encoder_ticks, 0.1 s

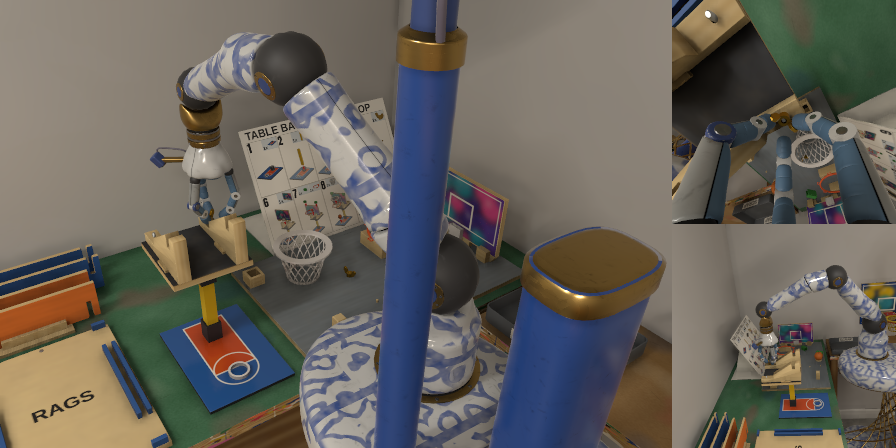R joints -34 37 -29 85 19 63 62, 561 136 1025, -1 -1 -100, 51 -86 0, 22, tips 0 -19 146, 17 10 147, -16 9 146. Torso joints 584. Base. Camera -461 493 1657, 72 -45 -53, -52 -85 1
1656,2472,1720,3010,2261,2770,2751,22,0,-19,146,17,10,147,-16,9,146,584,0,0,2048

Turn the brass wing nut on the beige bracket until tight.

1628,2473,1685,3020,2283,2767,2901,21,0,-20,146,14,10,146,-16,9,147,584,0,0,2048
